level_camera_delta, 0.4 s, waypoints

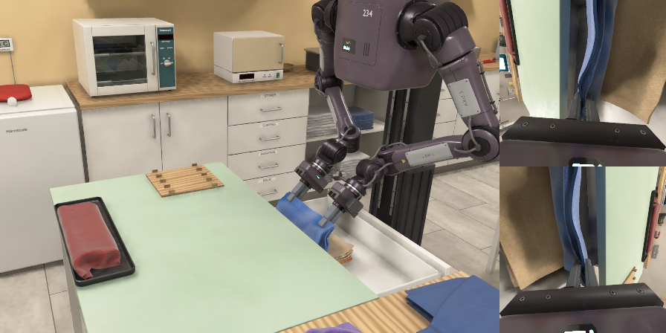R 154 683 1409, -64 70 -32, -63 -71 -31, 7. L 234 683 1246, -64 70 -32, 62 72 31, 7. Base. Camera 1482, 1 38 93, 100 -2 0

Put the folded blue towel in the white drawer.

R526521514506500488498 L526521513506500488498 B500500500
